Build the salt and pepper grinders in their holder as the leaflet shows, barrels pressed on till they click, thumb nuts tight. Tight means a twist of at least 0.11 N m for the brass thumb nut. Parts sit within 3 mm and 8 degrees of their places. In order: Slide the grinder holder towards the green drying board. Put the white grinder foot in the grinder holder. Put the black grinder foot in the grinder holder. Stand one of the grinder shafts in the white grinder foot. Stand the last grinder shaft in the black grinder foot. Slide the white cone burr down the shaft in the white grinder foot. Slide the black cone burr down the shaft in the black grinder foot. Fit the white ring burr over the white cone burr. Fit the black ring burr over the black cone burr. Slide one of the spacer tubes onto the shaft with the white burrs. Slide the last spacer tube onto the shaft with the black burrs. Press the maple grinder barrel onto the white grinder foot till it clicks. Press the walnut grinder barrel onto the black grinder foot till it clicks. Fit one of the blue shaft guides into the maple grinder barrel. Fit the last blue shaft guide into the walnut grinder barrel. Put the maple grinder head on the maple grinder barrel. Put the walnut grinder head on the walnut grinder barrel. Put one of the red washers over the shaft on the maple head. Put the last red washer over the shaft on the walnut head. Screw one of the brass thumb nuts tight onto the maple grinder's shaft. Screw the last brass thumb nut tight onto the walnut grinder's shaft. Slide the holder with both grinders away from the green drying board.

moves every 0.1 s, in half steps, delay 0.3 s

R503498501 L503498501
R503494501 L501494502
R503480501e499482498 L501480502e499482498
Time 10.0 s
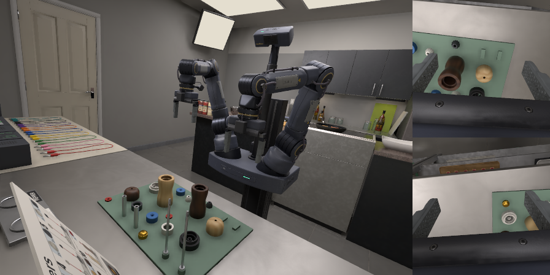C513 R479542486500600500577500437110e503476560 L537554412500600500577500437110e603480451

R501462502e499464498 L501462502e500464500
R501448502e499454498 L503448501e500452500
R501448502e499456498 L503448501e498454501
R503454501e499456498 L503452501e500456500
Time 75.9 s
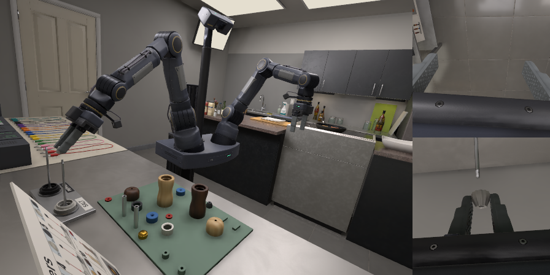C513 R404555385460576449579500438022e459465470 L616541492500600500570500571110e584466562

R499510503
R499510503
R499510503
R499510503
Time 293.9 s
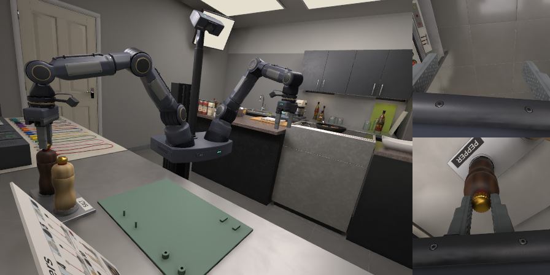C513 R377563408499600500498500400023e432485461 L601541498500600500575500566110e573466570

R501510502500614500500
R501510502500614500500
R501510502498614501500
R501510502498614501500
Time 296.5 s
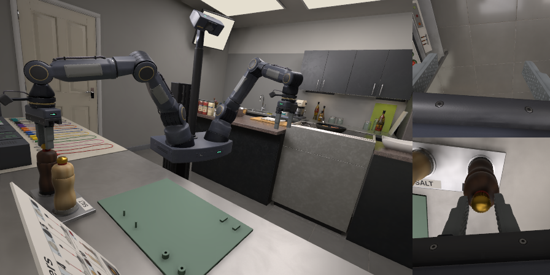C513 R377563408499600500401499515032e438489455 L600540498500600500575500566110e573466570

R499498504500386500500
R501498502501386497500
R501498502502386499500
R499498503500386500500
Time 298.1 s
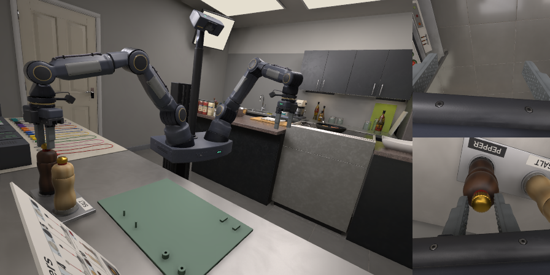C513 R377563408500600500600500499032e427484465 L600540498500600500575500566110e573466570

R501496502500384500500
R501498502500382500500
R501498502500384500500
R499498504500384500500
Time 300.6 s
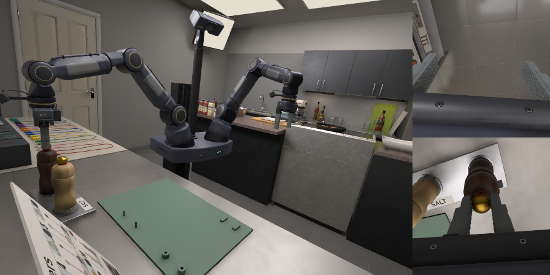C513 R377563408500600500436499577024e420484470 L600540498500600500575500566110e573466570

R501502504
R501508504500508500500
R499508504500546500500
R499508503500588500500
R501508502500610500500
R501508504500616500500
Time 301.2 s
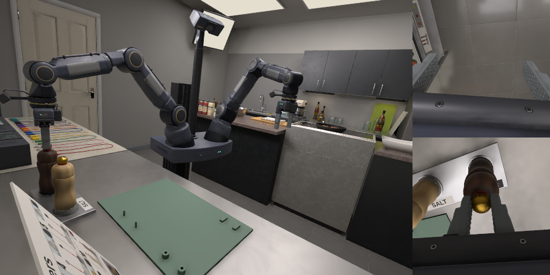C513 R377563408499600500453500588024e420484470 L600541499500600500575500566110e573466570

R499508504500616500500
R499508503500618500500
R499508503500616500500
R501508502500616500500
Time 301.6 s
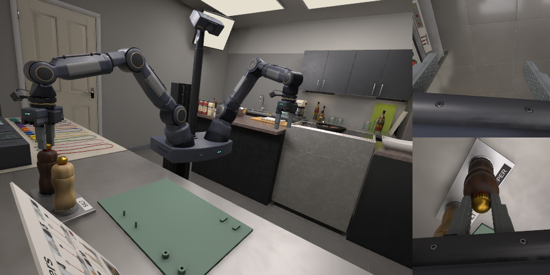C513 R377563408500600500532500595024e423484469 L600541498500600500575500566110e573466570

R499508504500618500500
R499508504500618500500
R499508504500618500500
R501508502500616500500
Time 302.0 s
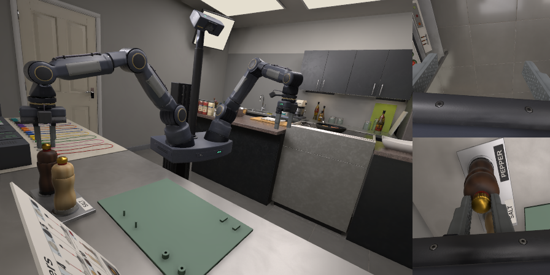C513 R377563408500600500586500550024e425484466 L600541498500600500575500566110e573466570

R501508502500616500500
R501508502500616500500
R499508503500618500500
R499508503500618500500
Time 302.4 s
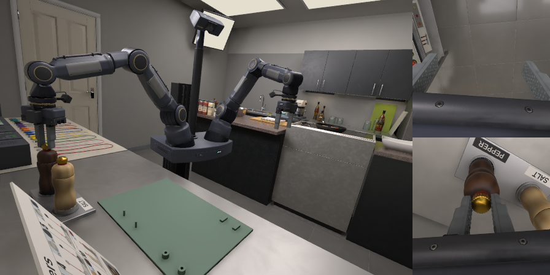C513 R377563408500600500596500471024e428484464 L600540498500600500575500566110e573466570

R499508503500616500500
R499508504500616500500
R501508504500618500500
R501508504500616500500
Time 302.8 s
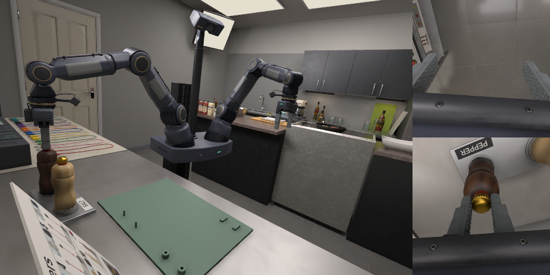C513 R377563408500600500544500410024e430485462 L600541498500600500575500566110e573466570

R501508502500616500500
R499508503500616500500
R499508503500618500500
R501508502500616500500
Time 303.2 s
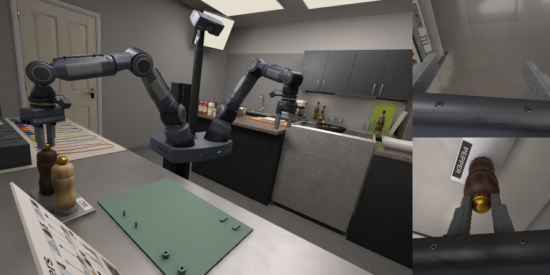C513 R377563408499600500464500407024e433486460 L600540498500600500575500566110e573466570

R501508502500616500500
R501508504500614500500
R501508504500618500500
R501508502500618500500
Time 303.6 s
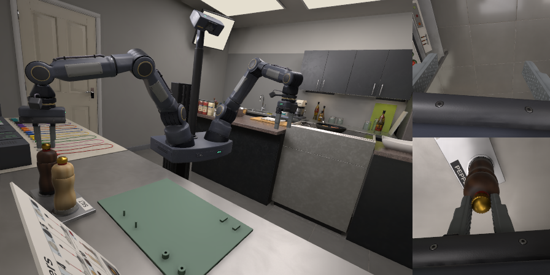C513 R377563408500600500404500472024e436487457 L600540498500600500575500566110e573466570

R499508503500618500500
R499508503500610500500
R501502502500570500500
R501498502500530500514
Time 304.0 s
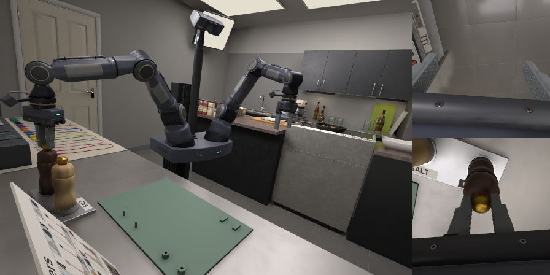C513 R377563408500600500410500543024e438489454 L600540498500600500575500566110e573466570

R501496504500506500508
hold
hold
hold
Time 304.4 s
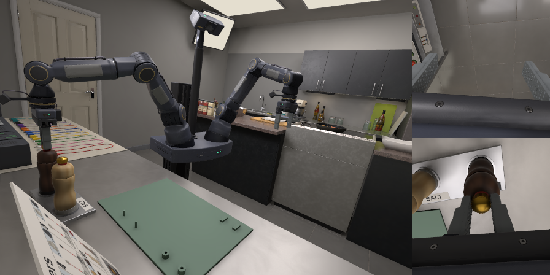C513 R377563408500600500428500569024e439490453 L600540498500600500575500566110e573466570

hold
hold
hold
R499498503500454500500
R499498503500408500500
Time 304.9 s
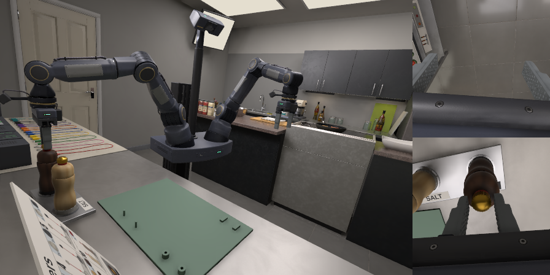C513 R377563408500600500428500569032e440490453 L600540498500600500575500566110e573466570

R499498503500388500500
R501498504500384500500
R501498502500386500500
R499498503500386500500
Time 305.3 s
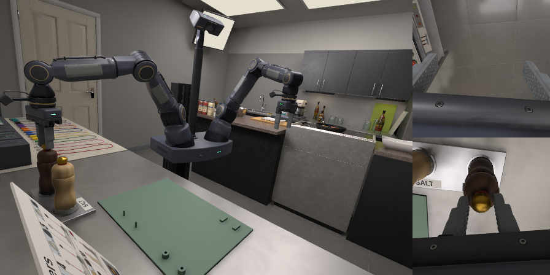C513 R377563408500600500401500514032e438489455 L600540498500600500575500566110e573466570

R499498503500386500500
R501498504500384500500
R501498504500382500500
R501498504500382500500
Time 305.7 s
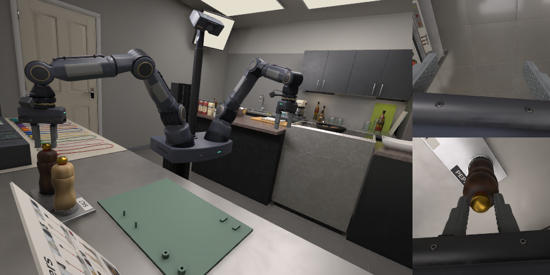C513 R377563408500600500415500447032e435487458 L600540498500600500575500566110e573466570

R499498503502384499500
R499498503502388499500
R501498502500384500500
R501498504499386498500
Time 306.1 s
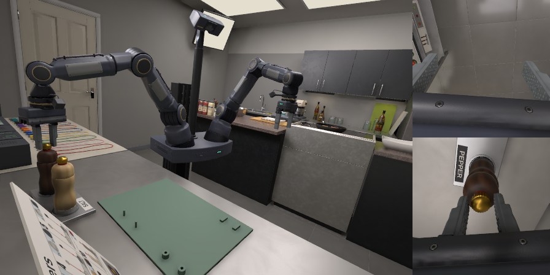C513 R377563408499600501493501400032e432485461 L600540498500600500575500566110e573466570

R501498504500384500500
R499498503500384500500
R499498504500384500500
R501496504502384499500
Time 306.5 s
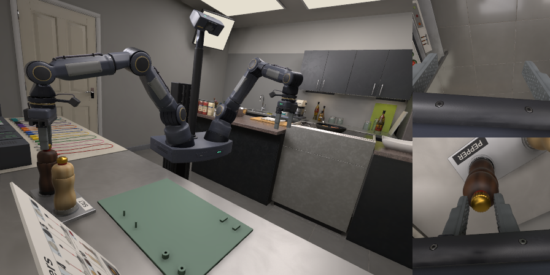C513 R377563408500600500560500420032e429484463 L600540498500600500575500566110e573466570

R501496504502386499500
R501498502500384500500
R499500503500386500500
R499498504500386500500
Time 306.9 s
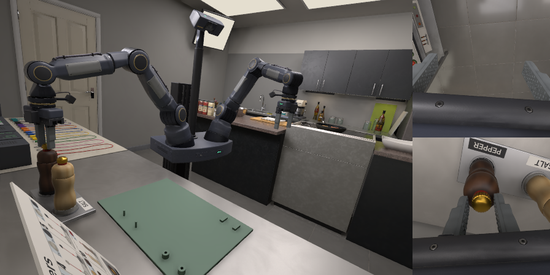C513 R377563408499600501600500500032e427484465 L600540498500600500575500566110e573466570

R501498502500384500500
R501498502500386500500
R501498502500386500500
R499496504500384500500
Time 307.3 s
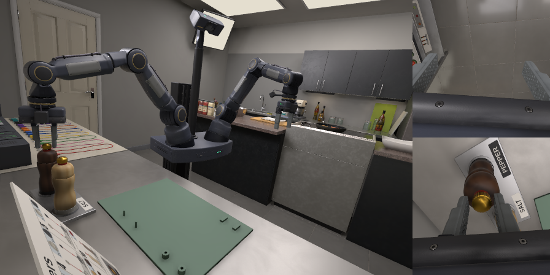C513 R377563408499600500575500566032e424484467 L600540498500600500575500566110e573466570

R499498504502384499500
R501498502502384499500
R501498502499384498500
R499498504499394498500
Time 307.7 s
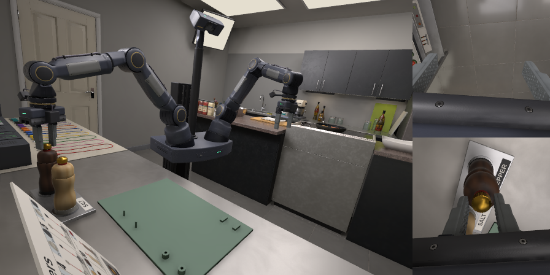C513 R377563408499600501493499600032e422484469 L600540498500600500575500566110e573466570

R501498504500432500500
R501498502500472500500
hold
R501498504500500500483
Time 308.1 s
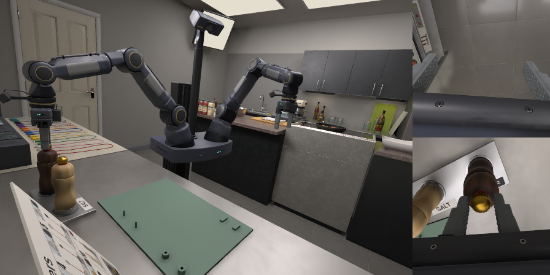C513 R377563408500600501438499579032e420484471 L600540498500600500575500566110e573466570

R501498504
hold
hold
hold
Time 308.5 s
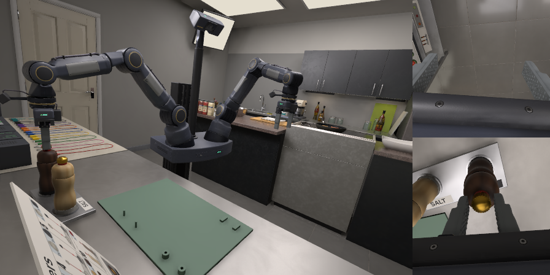C513 R377563408500600501436499577028e420484471 L600540498500600500575500566110e573466570

hold
R499504503
R499508503498508501500
R501510504498546501500
R501510504500588500500
R501510502500610500500
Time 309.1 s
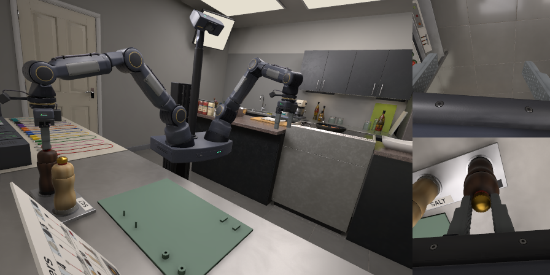C513 R377563408499600500438499578024e420484470 L600540498500600500575500566110e573466570

R499510503500618500500
R499510503500618500500
R499510503500614500500
R499510504500616500500
